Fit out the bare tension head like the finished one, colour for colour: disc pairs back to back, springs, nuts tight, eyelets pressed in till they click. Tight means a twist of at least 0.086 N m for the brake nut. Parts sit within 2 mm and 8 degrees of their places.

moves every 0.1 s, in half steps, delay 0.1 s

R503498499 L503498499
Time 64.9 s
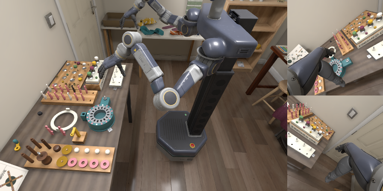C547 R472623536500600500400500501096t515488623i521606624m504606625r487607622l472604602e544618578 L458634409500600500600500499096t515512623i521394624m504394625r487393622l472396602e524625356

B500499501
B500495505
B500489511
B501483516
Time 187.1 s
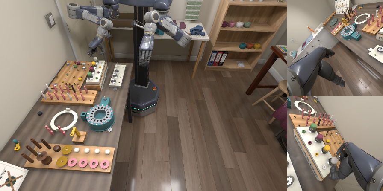C547 R408661499500600500412500453029t516516607i516578607m506543574r490540566l479539559e369601554 L499637453500600500526500596096t515512623i521394624m504394625r487393622l472396602e567628504

R393506524502532501500e465504563
R396514523502532501500e471508557
R407540520499530502500e480520541
R427566517499530502500e489534519
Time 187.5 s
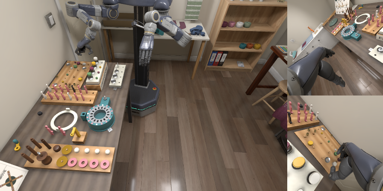C547 R385664504500600500403500475029t516516607i516578607m506543574r490540566l479539559e362602569 L499637453500600500526500596096t515512623i521394624m504394625r487393622l472396602e568627504

R458586511500530500500e496550495
R482594504500528500500e504556477
R497582501499522502500
R504560502499516502500
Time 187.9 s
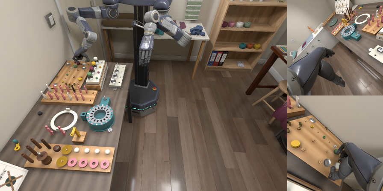C547 R376684506501600500400501497029t516516607i516578607m506543574r490540566l479539559e360612570 L499637453500600500526500596096t515512623i521394624m504394625r487393622l472396602e568627504

R504528502
R501508503
R501500503
hold
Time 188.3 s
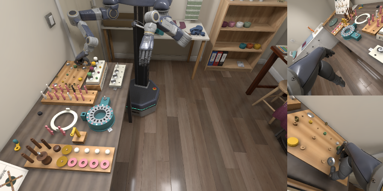C547 R377690505500600500400500502029t516516607i516578607m506543574r490540566l479539559e361618567 L499637453500600500526500596096t515512623i521394624m504394625r487393622l472396602e568627504

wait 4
R502500501
hold
hold
R501498503
hold
R501508503
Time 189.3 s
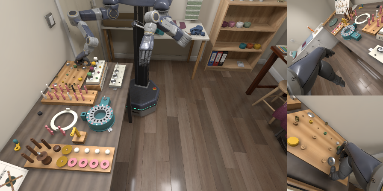C547 R377690505500600500400500502029t516516607i516578607m506543574r490540566l479539559e361618567 L499637453500600500526500596096t515512623i521394624m504394625r487393622l472396602e568627504

R502526501
R502532501
R500526500e505510491
R501516503
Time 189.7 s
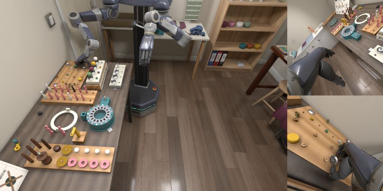C547 R377695505500600500400500502029t516516607i516578607m506543574r490540566l479539559e362621566 L499637453500600500526500596096t515512623i521394624m504394625r487393622l472396602e568627504

R501506503
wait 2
Rt499500500
Rt500506499i500495500
hold
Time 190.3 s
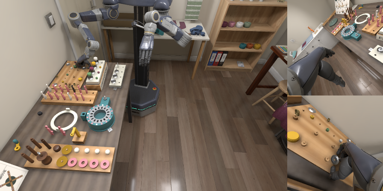C547 R377697505500600500400500502029t516517607i516578607m506543574r490540566l479539559e362621566 L499637453500600500526500596096t515512623i521394624m504394625r487393622l472396602e568628504

Ri501495500
Ri501495500
Ri500495500
Rt500499500i500495500
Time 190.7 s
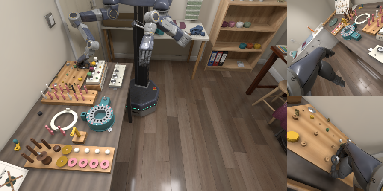C547 R377697505500600500400500502020t516522606i517571607m506543574r490540566l479539559e362621566 L499637453500600500526500596096t515512623i521394624m504394625r487393622l472396602e567628504

Rt500496500i501495500
Rt500499500i500500501
Rt500503500i500499500m500500499r500500499l500500499
Rt500505500i500498499m500500497r500500497l500500497
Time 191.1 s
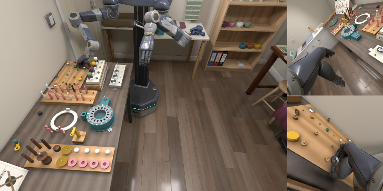C547 R377697505500600500400500502020t516520606i517568608m506543574r490540566l479539559e362621566 L499637453500600500526500596096t515512623i521394624m504394625r487393622l472396602e568628504

R501496503
R499488502t501504499i501496498m500500497r500500497l501500497
R500474500i501496499m500500497r500500497
R502456501m500500497r500500497l500501498
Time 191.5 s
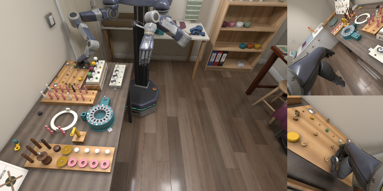C547 R377695505500600500400500502017t517524606i517567607m506543570r490540562l479539556e362621566 L499637453500600500526500596096t515512623i521394624m504394625r487393622l472396602e568628504

R501436503m500500497r500500497l500500498e495464504
R501416503500498500500t499503499m500500497l500501498e496452507 Le496500498
R504402502500490500500m500500497r500501498l500501498e497444514
R509398500500478500500e496444520
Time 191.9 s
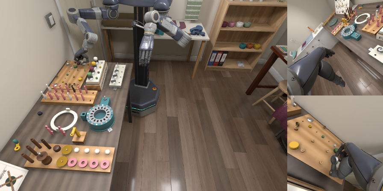C547 R377679505500600500400500500016t517524607i518568608m506543566r490540559l479540553e361613568 L499637453500600500526500596096t515512623i521394624m504394625r487393622l472396602e567628503

R527408497500472500500m500501498e501452510
R555424491500470500500r499501499e512460486
R580452487502470501500e516476467
R594478483500470500500e528476449
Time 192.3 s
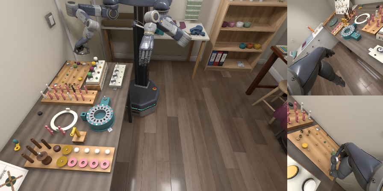C547 R386661504500600500402500479017t517525607i518568608m506544564r490541558l478541552e361602570 L499637453500600500526500596096t515512623i521394624m504394625r487393622l472396602e567628504

R599494482500470500500e535476441
R601502482500470500500e538480439
R603502483500470500500e542490436
R600502484501472498500e543498439
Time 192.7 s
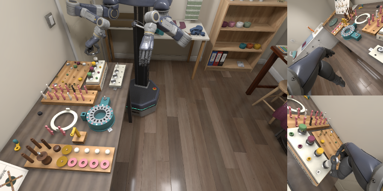C547 R407660499499600500410499457017t517525607i518568608m506544564r490541558l478541552e368597558 L499637453500600500526500596096t515512623i521394624m504394625r487393622l472396602e567628503

R601502482501472498500e548508437
R601502482500470500500e552510439
R598512483498470499500e553510445
R593528485498470499500e550518450
